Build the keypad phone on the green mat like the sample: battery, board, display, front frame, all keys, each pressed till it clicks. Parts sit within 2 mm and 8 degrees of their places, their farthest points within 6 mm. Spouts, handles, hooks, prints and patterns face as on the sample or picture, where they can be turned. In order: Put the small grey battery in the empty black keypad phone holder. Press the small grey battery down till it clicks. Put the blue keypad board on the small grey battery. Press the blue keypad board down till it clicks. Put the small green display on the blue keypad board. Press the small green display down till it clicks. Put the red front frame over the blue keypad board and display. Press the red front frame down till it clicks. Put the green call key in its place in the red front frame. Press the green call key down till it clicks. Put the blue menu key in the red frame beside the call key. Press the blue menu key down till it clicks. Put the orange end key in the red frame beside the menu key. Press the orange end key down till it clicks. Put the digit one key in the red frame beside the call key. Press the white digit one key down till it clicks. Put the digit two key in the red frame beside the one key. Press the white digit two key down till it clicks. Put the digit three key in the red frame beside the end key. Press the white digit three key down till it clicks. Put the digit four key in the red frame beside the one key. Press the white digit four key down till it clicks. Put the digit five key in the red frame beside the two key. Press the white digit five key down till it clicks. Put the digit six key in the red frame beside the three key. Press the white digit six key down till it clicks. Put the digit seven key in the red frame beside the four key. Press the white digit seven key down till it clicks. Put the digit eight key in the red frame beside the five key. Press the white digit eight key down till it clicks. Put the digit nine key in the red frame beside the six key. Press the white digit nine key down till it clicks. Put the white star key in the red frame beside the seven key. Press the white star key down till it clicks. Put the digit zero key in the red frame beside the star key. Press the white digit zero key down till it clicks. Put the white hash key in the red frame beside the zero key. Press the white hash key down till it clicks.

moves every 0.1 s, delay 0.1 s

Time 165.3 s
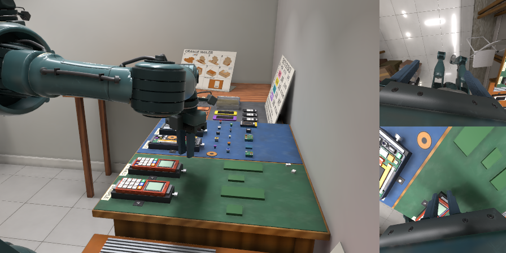C520 R501599455502600503567501426022e488535379 L359546510500600500589500454110e287504527

R564499497505533490500
R563499496504533488500
R562499496503533487500e505500514 Le500501500
R562499495502533486500
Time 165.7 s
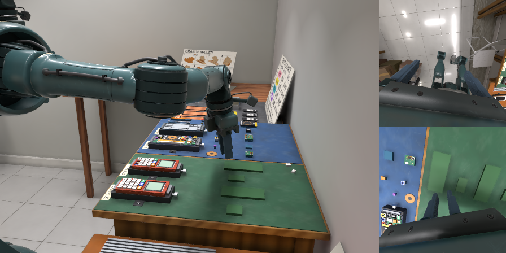C520 R525599454516599505529500404022e488536381 L359546510500600500589500454110e287504527

R561497495501533485500
R560500495498533485500
R558501496496532486500
R549505497496527489500
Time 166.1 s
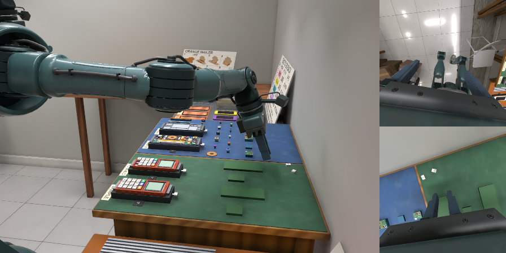C520 R555599451537592489473500404022e491537393 L359546510500600500589500454110e287504527

R540510498497522492500
R530511499497516494500
R520509500497510496500
R511506500498506497500
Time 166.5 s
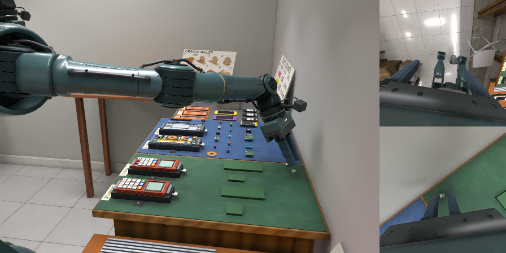C520 R571603450540588473444500417022e492542415 L359546510500600500589500454110e287504527

R504504501
hold
R500502501
hold
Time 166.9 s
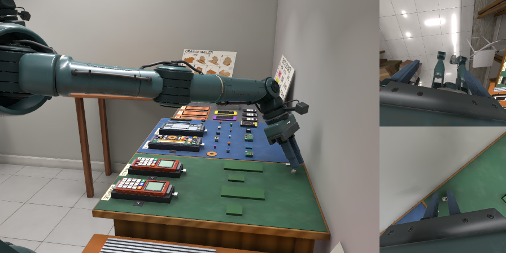C520 R573605450540587471441500419022e491543422 L359546510500600500589500454110e287504527

hold
hold
R499502500
R499504500
R499506500
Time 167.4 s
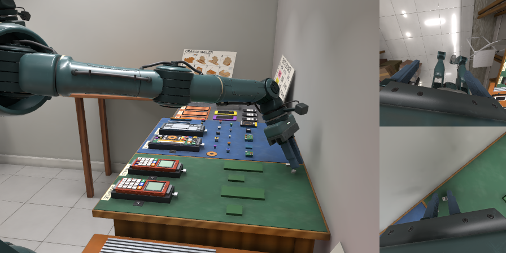C520 R573605450540587471442500419022e491544422 L359546510500600500589500454110e287504527

R498508500500501500500
R499508500
R500507501
R500505500
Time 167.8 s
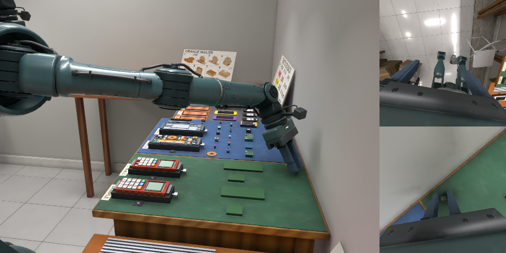C520 R572608450540587470441500419022e490545423 L359546510500600500589500454110e287504527

R500503500
hold
hold
R500501499
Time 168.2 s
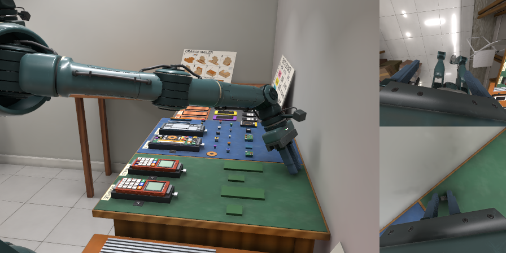C520 R572609450540587470441500419022e490546424 L359546510500600500589500454110e287504527

R500500499
R500499499
R500498500
R500497500
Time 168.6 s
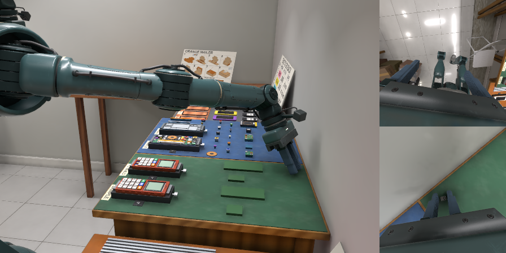C520 R572609450540587470441500419022e490546423 L359546510500600500589500454110e287504527

hold
hold
R500500500500500500488
hold
hold
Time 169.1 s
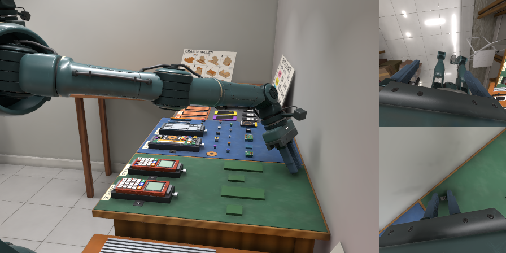C520 R572609450540587470441500419022e490545423 L359546510500600500589500454110e287504527

hold
hold
hold
R499494500501499500500
R497487501501497501500
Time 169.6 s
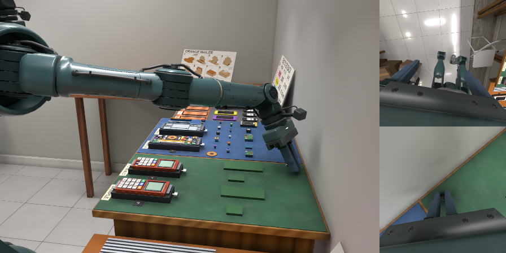C520 R572608450540587470441500419012e490545423 L359546510500600500589500454110e287504527

R490479501502490503500
R481475502503481506500
R470481501504471511500
R461491503505462517500
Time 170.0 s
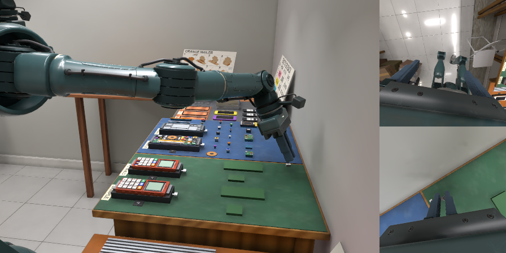C520 R568600450540589479454500411012e492540409 L359546510500600500589500454110e287504527

R456498504503457521500
R452501504500455523500
R448502503496454522500
R446502501494453519500
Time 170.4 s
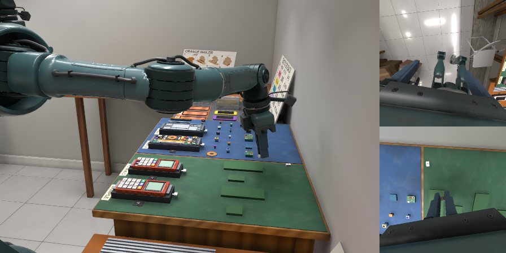C520 R547598452514599502523499403012e491537392 L359546510500600500589500454110e287504527

R448502501495453512500
R451501501498454505500
R452500502500454502500
R452500502500453501500
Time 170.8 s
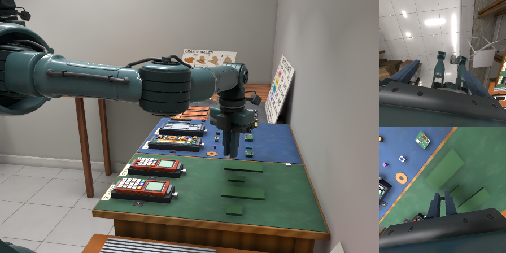C520 R527598452500600500575500434012e490536386 L359546510500600500589500454110e287504527

R452501502500453501500
R452501502500453501500
R452500503503454501500
R452499504508454502500
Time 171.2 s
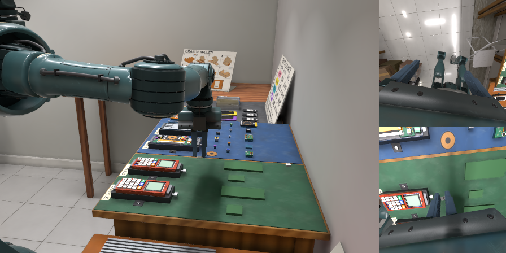C520 R504598452500600501600500507012e488535379 L359546510500600500589500454110e287504527

R449499505513454506500
R448499505517454511500
R449498503517454515500
R452498500514456517500
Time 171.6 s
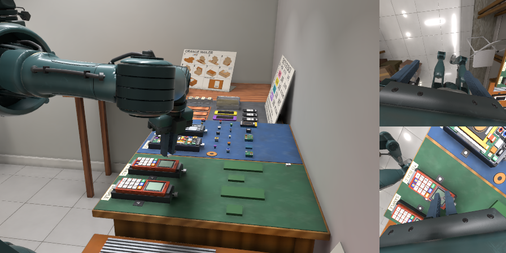C520 R485598454487598515577501563012e484532371 L359546510500600500589500454110e287504527

R458499499510460516500
R466500500506466514500
R476502500503476510500
R485505499501486505500
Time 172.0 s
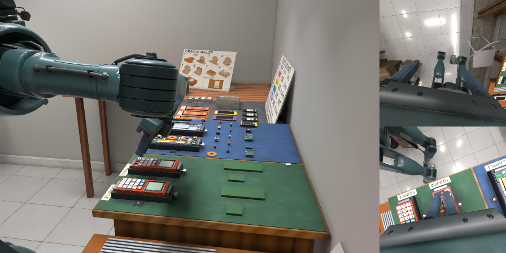C520 R465597453454588511523500597012e485533373 L359546510500600500589500454110e287504527

R493504499500493502500
R498503500500498501500
hold
hold
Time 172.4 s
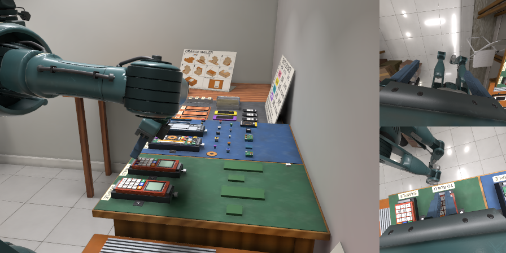C520 R462599453450586507514500599012e486534376 L359546510500600500589500454110e287504527

hold
R501502500
R501504500
R501505500
R501505500
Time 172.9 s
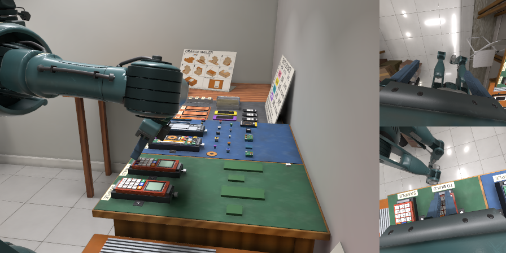C520 R462600453450586507515500599012e486534376 L359546510500600500589500454110e287504527

R500504501
R500502501500500500505
R500501500
hold
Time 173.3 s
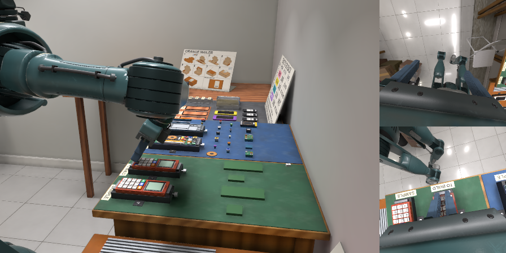C520 R463601453450586507514500599014e486535376 L359546510500600500589500454110e287504527

hold
hold
R500499500
R500497500500500500490
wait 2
